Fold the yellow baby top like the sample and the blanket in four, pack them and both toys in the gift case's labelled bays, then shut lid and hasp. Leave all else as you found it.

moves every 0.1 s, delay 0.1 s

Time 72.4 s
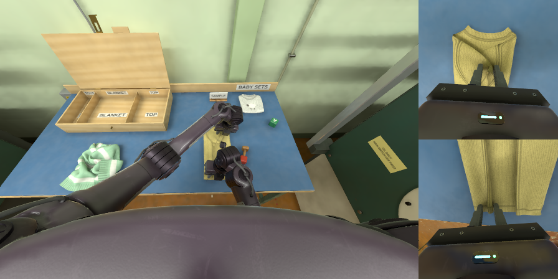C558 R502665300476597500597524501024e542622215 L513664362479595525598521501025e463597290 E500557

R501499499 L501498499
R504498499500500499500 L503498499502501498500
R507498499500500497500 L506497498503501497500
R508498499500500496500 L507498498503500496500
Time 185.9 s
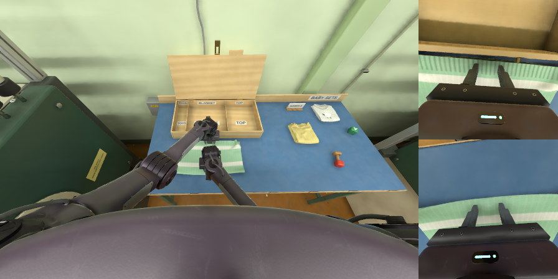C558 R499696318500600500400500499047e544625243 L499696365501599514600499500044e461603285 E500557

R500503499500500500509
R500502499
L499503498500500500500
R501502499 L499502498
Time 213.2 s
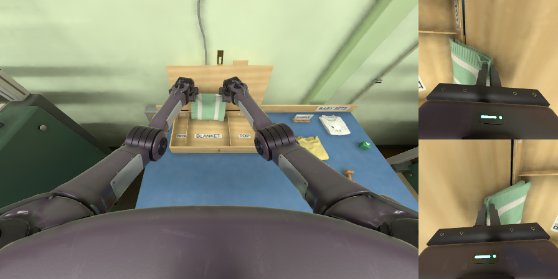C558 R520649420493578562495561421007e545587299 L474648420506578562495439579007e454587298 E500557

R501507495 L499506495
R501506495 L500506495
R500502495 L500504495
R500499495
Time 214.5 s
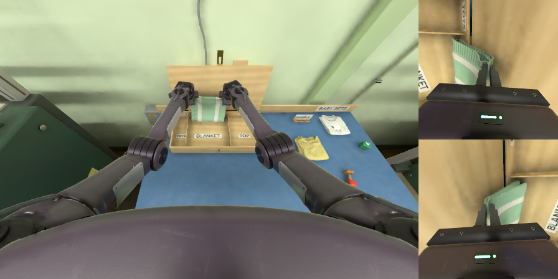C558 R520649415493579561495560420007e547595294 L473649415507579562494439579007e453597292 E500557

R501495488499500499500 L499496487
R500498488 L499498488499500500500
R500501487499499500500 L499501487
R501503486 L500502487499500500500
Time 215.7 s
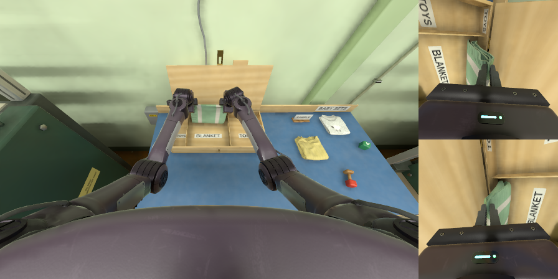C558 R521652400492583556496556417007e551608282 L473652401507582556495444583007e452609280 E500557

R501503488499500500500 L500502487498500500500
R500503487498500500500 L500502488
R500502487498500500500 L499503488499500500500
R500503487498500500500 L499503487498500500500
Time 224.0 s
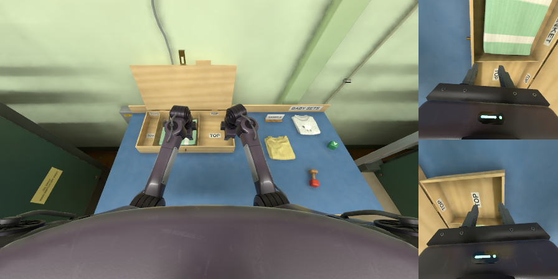C558 R521661358491598520498520402046e547621260 L474662358509597521498479598046e451622258 E500557

B500435499
B500434500
B500434500
B500434500
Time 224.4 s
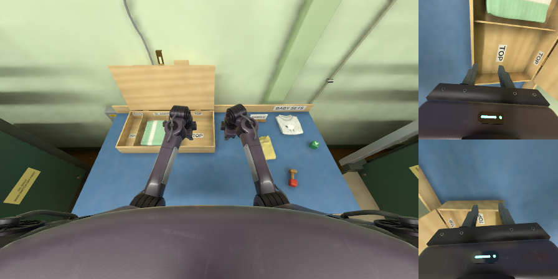C558 R521662357491598520498520402046e547621260 L474662358509598521498480598046e451622258 E500557

B500435499
B500436499
B500438500
B500441500
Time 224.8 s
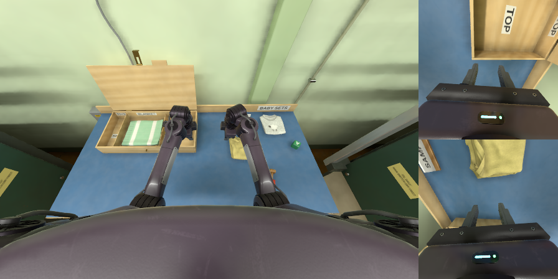C558 R521662357491598520498520402046e546621260 L473662358508598521498480598046e450622258 E500557

B499444500
B499448500
B500452500
B500456499
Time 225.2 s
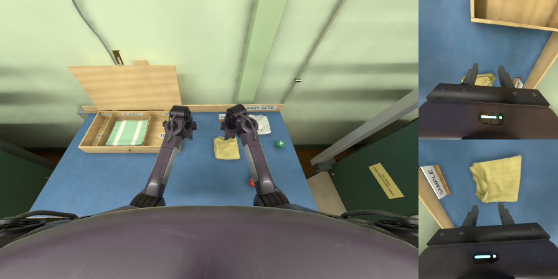C558 R521661357491598520498520402046e546621260 L473662358508598521498479598046e450622258 E500557

B500460499
B500466500
B500472500
B500477500
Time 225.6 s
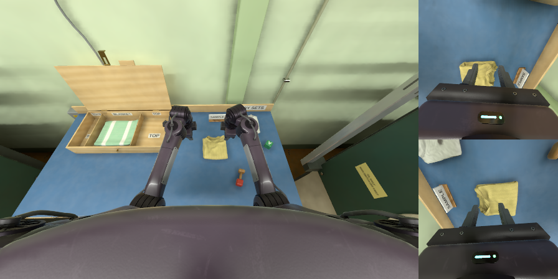C558 R520662357491598520498520402046e546621260 L473662358508598521498480598046e449622258 E500557

B500483500
B500489500
hold
hold
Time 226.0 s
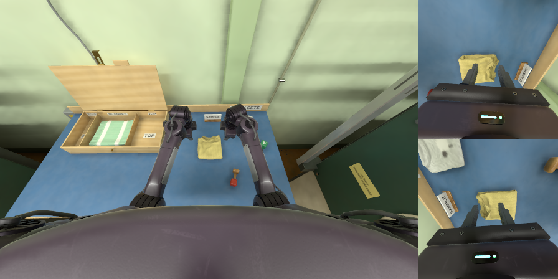C558 R520662357491598520498520402046e546621260 L473662358508598521498480598046e450622258 E500557

hold
hold
hold
hold
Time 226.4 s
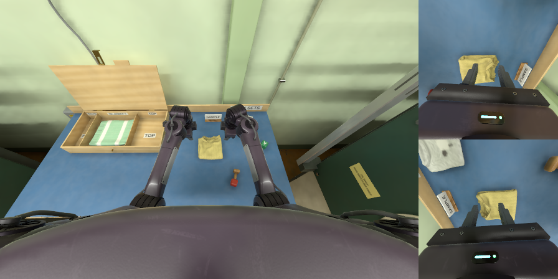C558 R521662357491598520498520402046e547621260 L474662358509597521498480598046e451622258 E500557

hold
hold
hold
R498503496 L502503496
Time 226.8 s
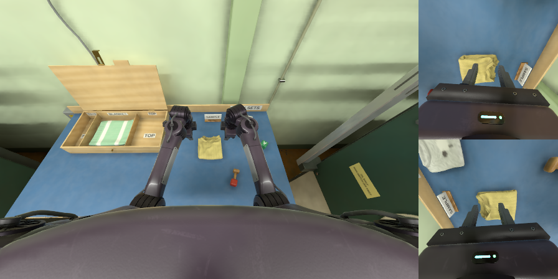C558 R521662357491598520498520402046e547621260 L473662358508597521498480598046e451622258 E500557

R498506494500500501500 L504506494500500499500
R497508492 L505508492
R496509491501500501497 L506509491500500499497
R496512490501500501500 L507512490
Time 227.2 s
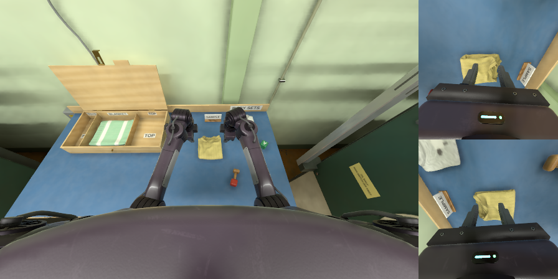C558 R520665355490597520498520402046e547622257 L476665355510597520498480598046e451623255 E500557

R496513489500500501500 L508513489501500499500
R495514488500500502500 L508514488501500498500
R495515488 L508514487500500498500
R495515488500500501500 L509514488500500498500
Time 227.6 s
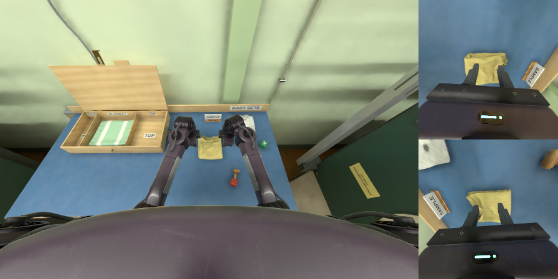C558 R517672350488597520498520402043e548624252 L479672350512597521497479598043e452624250 E500557

R495515488500500502500 L509515487
R494515487 L509515487500500498500
R494515488501500502497 L508515488
R495514488 L508514488500500499497
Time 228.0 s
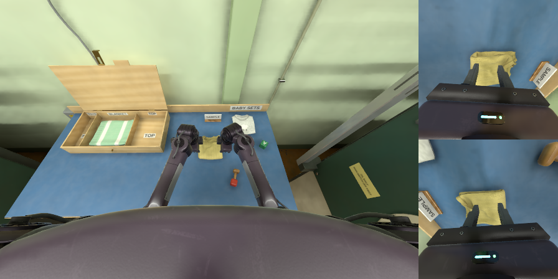C558 R515679345486597521497520402043e550625248 L483679345514597521497480598043e453625246 E500557

R496513489500500501500 L508513489500500499500
R496512490500500501500 L507512490500500498500
R496511491500500501500 L507511491
R496509492500499501500 L505509492501500499500
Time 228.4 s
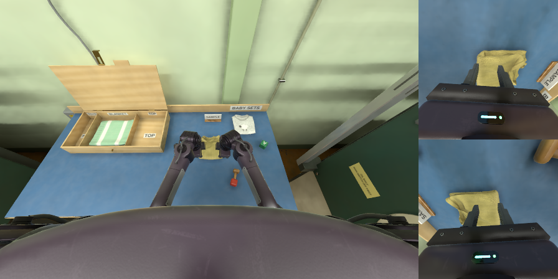C558 R513684341484597521497520402043e551625245 L487684341516597521496480598040e453625242 E500557

R497507493500499501500 L504507493
R498503495 L502504495
R499500498
hold
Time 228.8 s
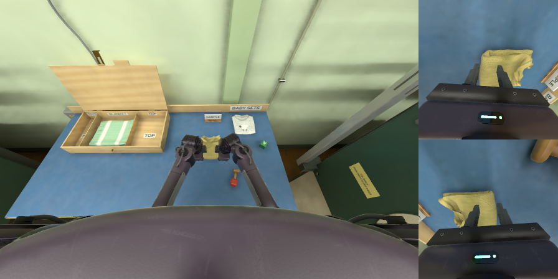C558 R512687339483596521497520402040e551626243 L488687339517596521496479598040e453625241 E500557

hold
hold
hold
R500503499 L500502499
R500507499 L500506500
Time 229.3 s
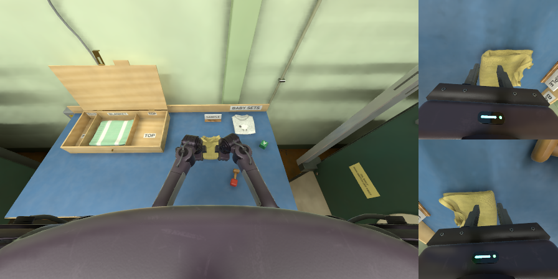C558 R512687340483596521497520402040e551626244 L488687339517596521496479598040e453625241 E500557

R501510500 L500510501
R501511500501501500500 L500510501500500499500
R501510500 L500510500
R500508499 L500508500
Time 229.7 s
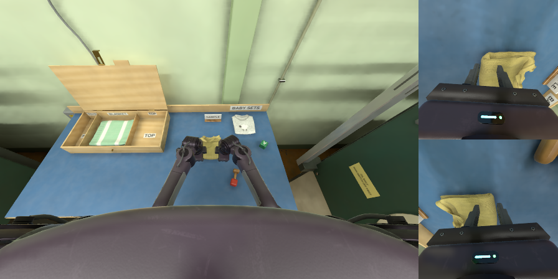C558 R513691340483596521497521402040e552626244 L488691340517596521496479598040e454625242 E500557

hold
L500500499
R500500499
R500500499
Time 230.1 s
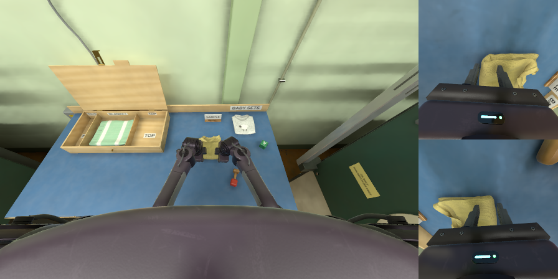C558 R513693340483596521496521402040e553626245 L488693340517596521496479598040e454625242 E500557

hold
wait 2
R500499500
hold
hold
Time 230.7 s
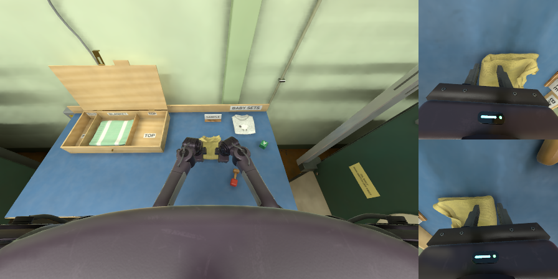C558 R513693340483596521496521402040e552625245 L488693340517596521496479598040e454625242 E500557

hold
R500500499 L500501499
R499503498499500501500 L499505499499500501500
R499506498 L499507499
R500507499 L500507500
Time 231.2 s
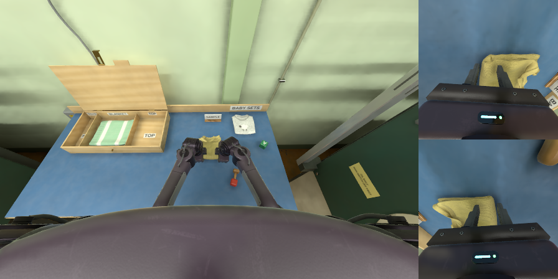C558 R512694340482596520496520402040e552625245 L488695340517597520496480598040e454625243 E500557

R501506499 L500506500
R500503499 L500504499
L500503498
R500501500
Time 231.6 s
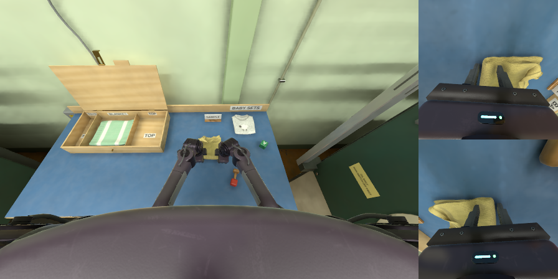C558 R512696340482596521496520402040e552625246 L488696341517596520496480598040e454625244 E500557

hold
R500502500
hold
L500502499
R500501499501500500495 L500502499501500500495
R500501499503500500500 L500502499502499500500
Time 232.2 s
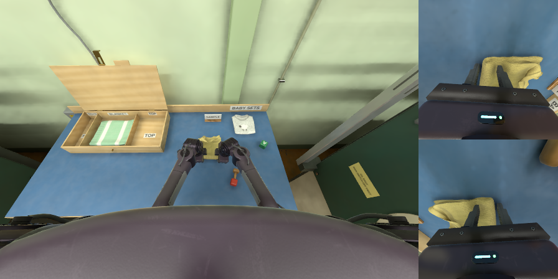C558 R512696340482596520496520402040e552625246 L488696341517597520496480598040e454625244 E500557

R500501500504500500490 L500503499503499500490
R500501502504501500500 L500502500504500500500
R500501502503501500494 L500502501504499500486
R500502502503500500500 L500502502504499499500
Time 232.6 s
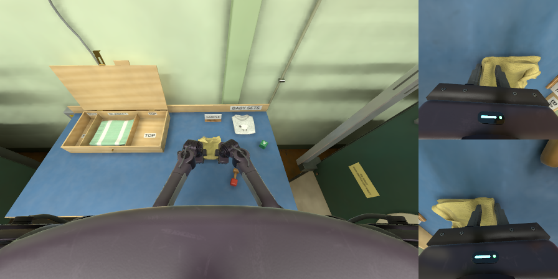C558 R512696341483595525496525403025e554626245 L488696341516596525495476597025e453625243 E500557

R500502501504500500495 L500501502504500499495
R500502502504501500500 L500502502504500500500
R500501502503501500494 L500502503504499500493
R500501502504501500500 L500502502504499500500
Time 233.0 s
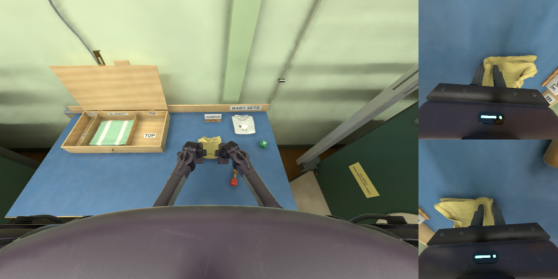C558 R512696342483594530495530405016e556626244 L488696342516594530495471595016e452625242 E500557

R500501502504501500495 L500501502504499500495
R500501501503501500500 L500501501504499500500
R500502501503501500495 L500502500503500500496
R500502501503501500500 L499502500503500500500
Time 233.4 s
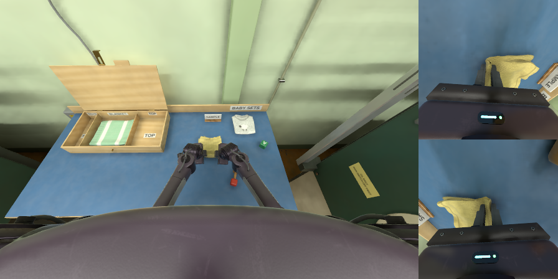C558 R512696342483592535494535406010e558626243 L488696343516592536493465593008e451626239 E500557

R501502500503501500495 L499502500503499500500
R501502501503500500495 L500502501503499500500
R500503500502500500500
R500503499 L499502500501500500500
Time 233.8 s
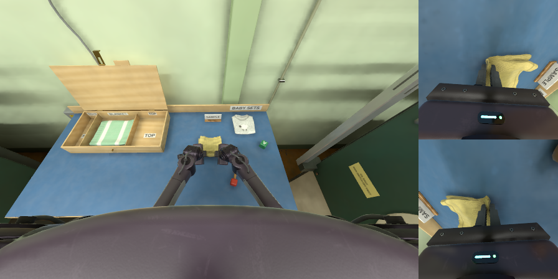C558 R512696344483590540494540408007e560626242 L488696344516590540492461592008e450626239 E500557

hold
hold
L499503499
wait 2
R501495500 L499495500
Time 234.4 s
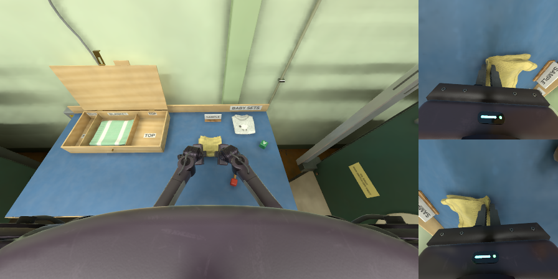C558 R512696344483590541494540409007e560626242 L488696344516590541492460591008e450626239 E500557

R501488502 L499487501
R500484503 L499482502500500501500
R500481502 L499481501
R500481501 L500481500
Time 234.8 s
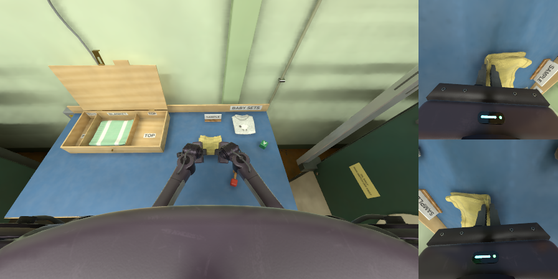C558 R513690344483590540494540408007e560626241 L488690344515590540493460592008e449626237 E500557

R500482501500501499500 L500482501
R500482502 L499482502
R501482503 L499481502
R500480504 L500479504
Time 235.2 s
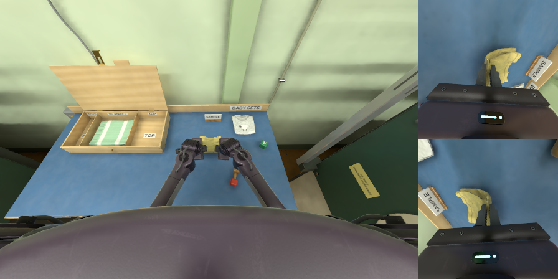C558 R513682345485590540493539408007e560626242 L487682345515590540493460592008e448626238 E500557

R500478505 L500478505
R500477506 L500477506
R500477506 L500477506
R500478506 L499477506
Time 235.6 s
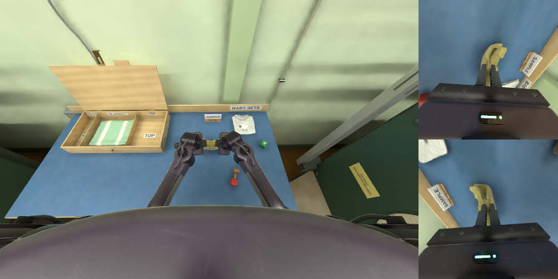C558 R513672348485590540493539408007e558626243 L488672348515590540493460591008e448626241 E500557

R499477506 L499477506
R500477506 L500477506
R500477506 L500477506
R500477506 L500476506
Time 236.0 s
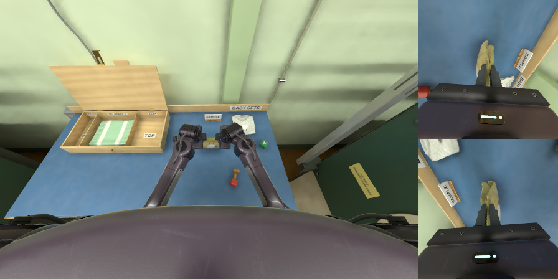C558 R513662351485590540493539408007e555625246 L487662351515590540493460592008e448625244 E500557

R500476505 L500477505
R500477503 L500477503
R500477500501500500500 L500477500501500500500
R500477499 L499477499
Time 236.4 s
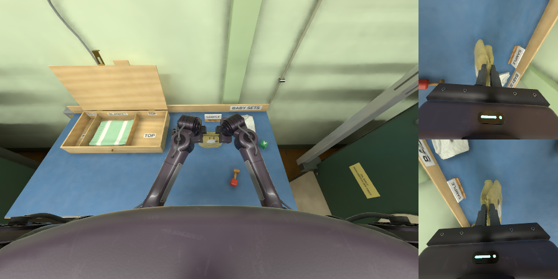C558 R513652353484590541493540409007e551625248 L488652352515590541493460591008e448625247 E500557

R500477498501500500500 L499476499501499500500
R499476499 L500477499501499500500
R500477499501501500500 L500478499
R500478500 L500477499501500500500
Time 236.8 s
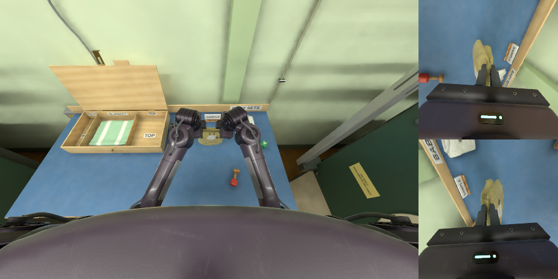C558 R513642353484590542493541409007e549624250 L488642353515590542492459591008e447624251 E500557

R500477499501500500500 L500477499
R500476499 L500477499501500501500
R500478499501500500500 L500478499
R500487499 L499486498501500500500
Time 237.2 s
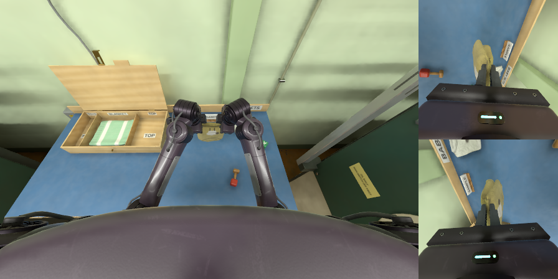C558 R513632353484589543493542410007e545623252 L488632353514589543492458590008e447623255 E500557

hold
hold
hold
hold
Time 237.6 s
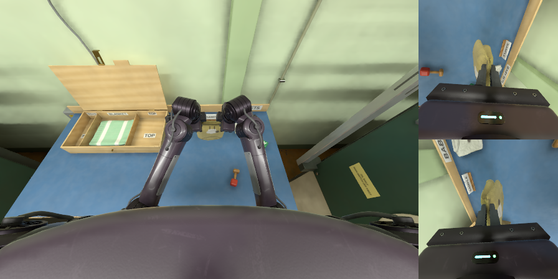C558 R513631353484589543493542410007e545623252 L487631352515589544492457590008e447623254 E500557

hold
hold
hold
hold
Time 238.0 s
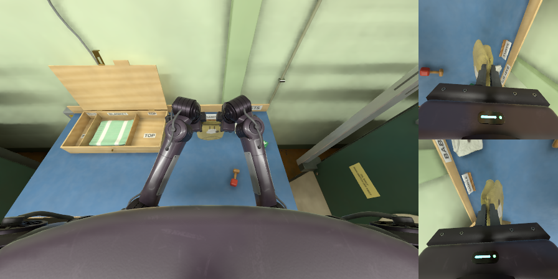C558 R513632353484589543493542410007e545623252 L487631352515589544492457590008e447623254 E500557

hold
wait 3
L500499499
hold
B501502500
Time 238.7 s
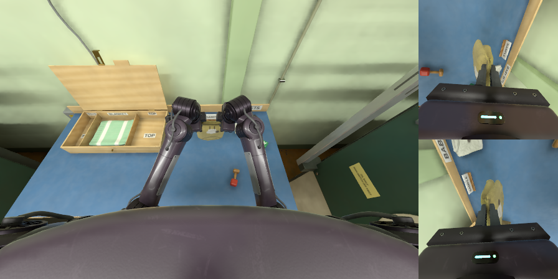C558 R513632353484589543493542410007e545623252 L487631352515589544492457590008e447623254 E500557

B502509500
B504518500
B507527500
B509535501
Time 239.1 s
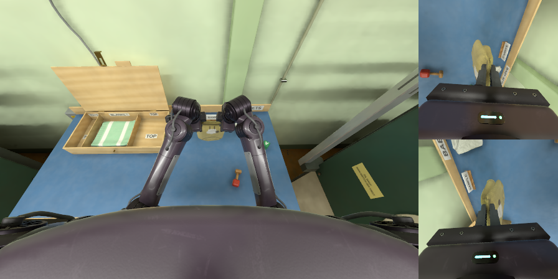C558 R512631353484589543493542410007e543623253 L486631353514589544492457590008e445623255 E500557

B511542501
B513548501
B514553500
B515557500
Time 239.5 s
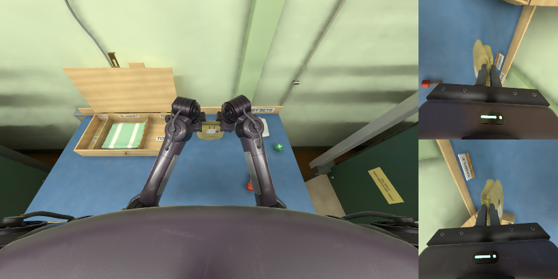C558 R512632353484589543493542410007e545623253 L487631353514589543492457590008e446623254 E500557

B516560501
B516562501
B516562501
B516562501
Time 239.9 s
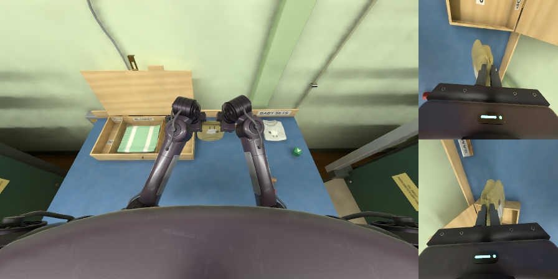C558 R513632353484589543493542410007e545623252 L488631353515589543492457590008e447623254 E500557

B516560501
B515556500
B514552500
B512547501
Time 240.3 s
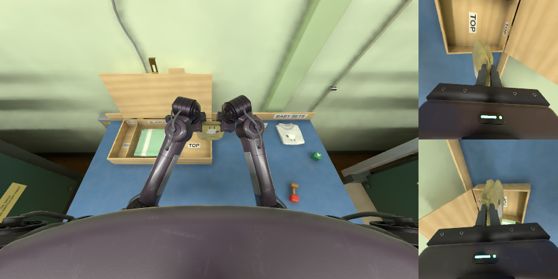C558 R513632353485589543493542410007e546623252 L488631352515589543492457590008e447623254 E500557

B510540501
B509533500
B507525500
B504517500
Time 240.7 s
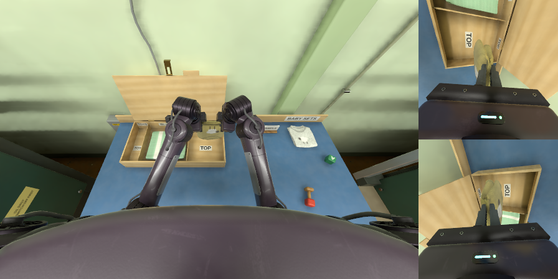C558 R513631353485589543493542410007e546623252 L488631352515589544492457590008e448623254 E500557

B502508500
hold
hold
hold
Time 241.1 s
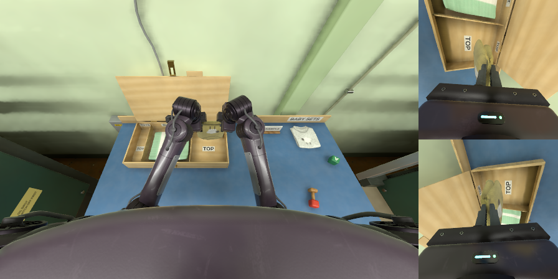C558 R513632353484589543493542410007e545623252 L488631352515589544492457590008e447623255 E500557

hold
hold
hold
hold
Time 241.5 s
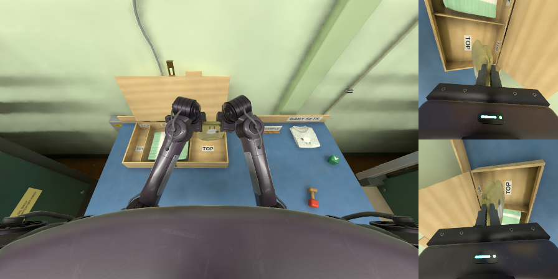C558 R513632353484589543493542410007e545623252 L488631352515589543492457590008e447623254 E500557

hold
hold
hold
hold
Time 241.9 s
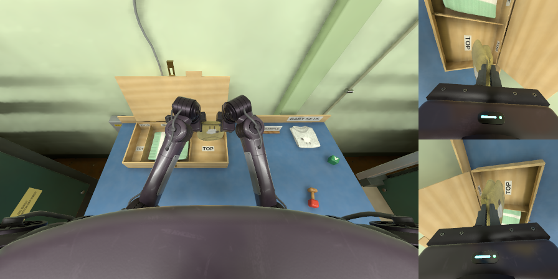C558 R513632353484589543493542410007e545623252 L487631352515589544492457590008e447623254 E500557

hold
R498505490498500500500 L498506490498500500500e505502491
R497512481497500500500 L497512481497501500500
R497514477496499500500 L497514477496501500500
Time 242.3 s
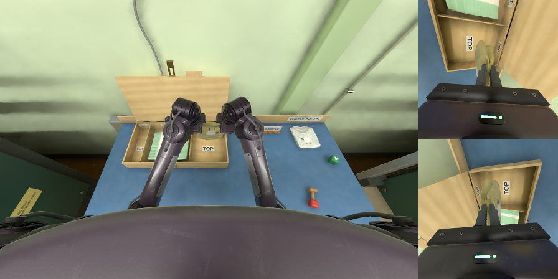C558 R512634349484590540493540409007e545624249 L487634348515590541493460591008e448624250 E500557

R497513476496499500500 L497513477496501500500
R496514477496500500500 L497514478496501499500
R497514478496500500500 L496514479495501499500
R497514479496499500500 L497514479495501500500
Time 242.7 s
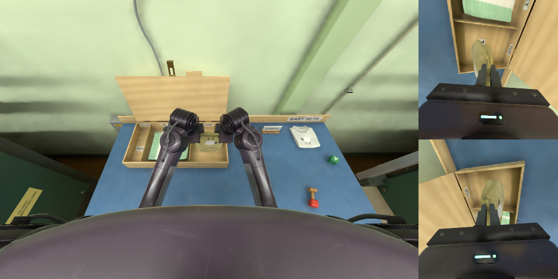C558 R511641340484592535494534406007e546625242 L485641340516592535494466594008e448626242 E500557

R497514480496499500500 L497514480496501500500
R498512485496500500500 L498512485497501500500
R499511491497500500500 L500511491497501500500
R500511494498500500500 L500511494497501500500
